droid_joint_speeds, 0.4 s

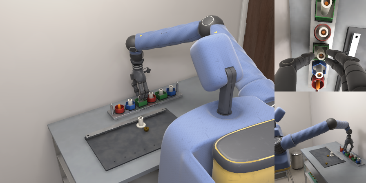R joints 111 11 -124 71 -70 30 -40, 927 -57 878, -4 -1 -100, -99 -16 4, 34, tips 0 -29 177, 15 28 178, -15 26 178. Torso joints 562. Base. Camera -563 487 1822, 82 -29 -50, -36 -93 -6

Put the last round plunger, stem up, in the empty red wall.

[0.11, 0.09, 0.12, 0.32, -0.04, -0.07, 0.22, 0.77, 0.000, 0.006, 0.000, 0.000, -0.005, 0.000, 0.000, 0.000, 0.000, -0.002, 0.000, 0.000, 0.000]
